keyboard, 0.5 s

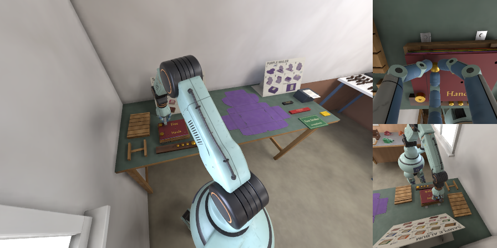R -148 655 582, 0 100 0, 95 -1 -31, 13, tips 0 -14 147, 13 7 146, -13 7 146. Base. Head -43 50. Camera 731, 0 76 65, 100 0 0

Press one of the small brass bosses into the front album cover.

> d1 f10 s1 x13 thumb 0 4 -2 index -5 -2 -3 middle 4 -2 -3
